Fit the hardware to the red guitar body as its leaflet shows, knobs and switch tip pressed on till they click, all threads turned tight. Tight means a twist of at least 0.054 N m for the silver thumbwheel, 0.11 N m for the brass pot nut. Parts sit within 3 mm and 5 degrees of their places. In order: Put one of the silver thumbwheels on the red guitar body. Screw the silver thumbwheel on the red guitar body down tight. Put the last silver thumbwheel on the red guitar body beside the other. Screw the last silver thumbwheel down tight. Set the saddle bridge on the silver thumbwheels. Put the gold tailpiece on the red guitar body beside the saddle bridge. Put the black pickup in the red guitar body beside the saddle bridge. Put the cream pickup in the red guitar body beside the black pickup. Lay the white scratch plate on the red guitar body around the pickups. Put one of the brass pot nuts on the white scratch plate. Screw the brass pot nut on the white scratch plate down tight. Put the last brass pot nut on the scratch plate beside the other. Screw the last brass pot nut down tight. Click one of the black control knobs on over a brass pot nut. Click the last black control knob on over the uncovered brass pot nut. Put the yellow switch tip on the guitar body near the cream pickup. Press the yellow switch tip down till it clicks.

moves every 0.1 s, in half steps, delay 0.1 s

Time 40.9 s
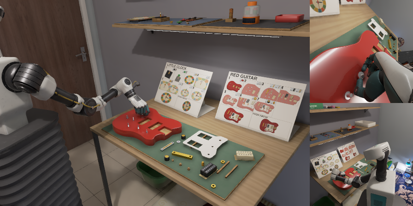C525 R471669574501600500581499441012t517528607i518566608m507544567r490543559l478541553e405626520

R501502496500478500500m500499505r500500504
R501502496499440502500r500501504
R502502494499412502500r500500502l500500502
R502502494502394501500m500500501
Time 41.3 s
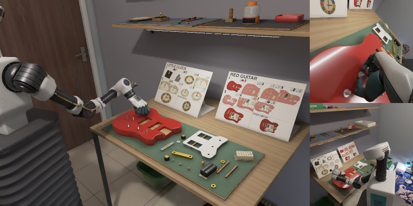C525 R471669575500600499591500458012t518528607i517566608m507544573r490541564l479539558e403630516

R504502495502384501500r500499501
R503504497500380500500
R503502497502380501500
R503502497502384501500
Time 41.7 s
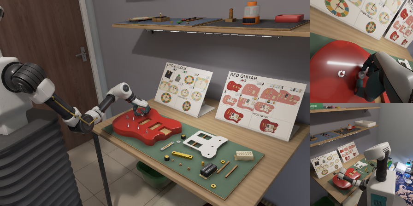C525 R471669574500600499593500538012t518528607i517566608m507544574r490540566l478539560e404640499

R503502497502388501500
R503504499502390501500
R503502499501394503500
R503500497501396503500
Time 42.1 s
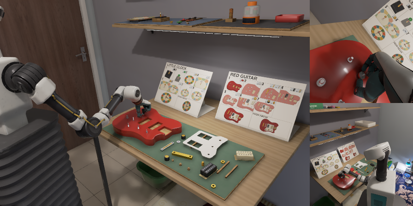C525 R471670575501600499534500594012t518528607i517566608m507544574r490540566l478539560e418638487

R501500496501396503500
R501500498501404503500t500505500i501495500
R499500497501422503500
R499500497499438502500i500495500
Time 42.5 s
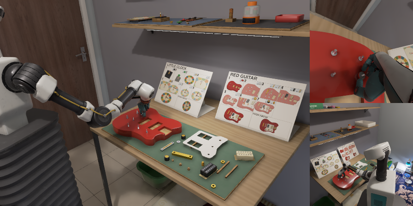C525 R471670575501600500462501593011t518529606i518565608m507544574r490540566l478539560e430627494

R499502496500446500500t500498500i500495500
R499502497500448500500t500499499i500498499
R499502496499462502500t500503498i501496497m500500498r500500498l501500498
Rm500500497r500500497
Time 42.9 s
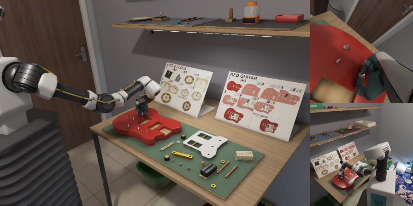C525 R471670575501600500427500568008t518530607i518561609m507544574r490540566l478539560e433615507

R498500493500496500500i501497499m500500497l501500497
Rm500500497r500500497
Rm500500497r500500497l500500497
Ri500495498m500500497
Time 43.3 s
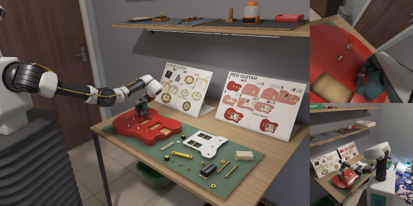C525 R471669575500600500422500562006t518532606i518561608m507544571r490540563l479539557e434611510

R499502496500516500500t500503499m500500497r500500497l500500498
R499502496501538498500t500502499m500500497r500501498l500501498
R499502496503550499500t500503499
R499502496502554501500t500504498m500501498r500501499
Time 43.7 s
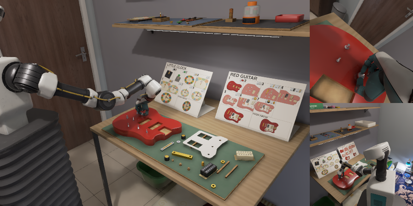C525 R471669575501600499430501571006t518532607i518561608m507544567r490540560l479539554e433617505

R501502496502562501500t500505498i501494497m500501498r500501498l500501498
R501504496502580501500t501506497i502493496m500501498
R502504494502594501500i502492496m500500498
R502504494502602501500t501507496i502491495r499501499l500501499
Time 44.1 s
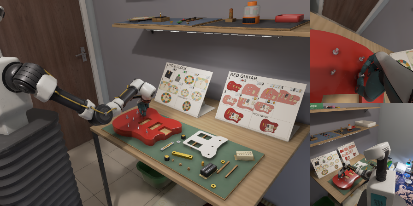C525 R471669575501600500470501595006t517532607i518561608m507545564r490541558l478541552e429628492

R500504494500606500500m500500499r499501499
R499504496500608500500t501507497
R499504496501608498500r500501499
R500504494501614498500
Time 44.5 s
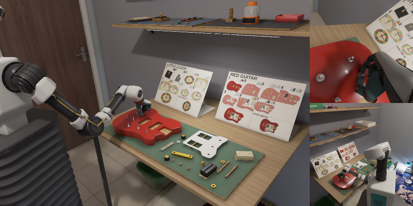C525 R471669575500600500543500590006t517532606i519561608m507545563r490542556l478542551e417638487

R500504494500618500500
R499504496500622500500
R499504496500622500500
R499504496498618499500
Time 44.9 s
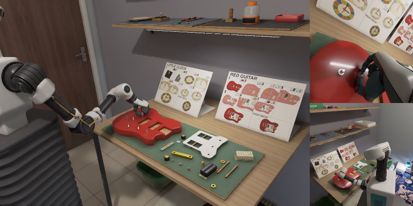C525 R471669574500600501596500527006t518532606i519561608m507545563r490543556l478542551e404640500

R499504496498610499500
R498502495498598499500t500505498i500493497
R498502495498562499500t500502499i500498499
R499502496498522499500t500499500i500501500
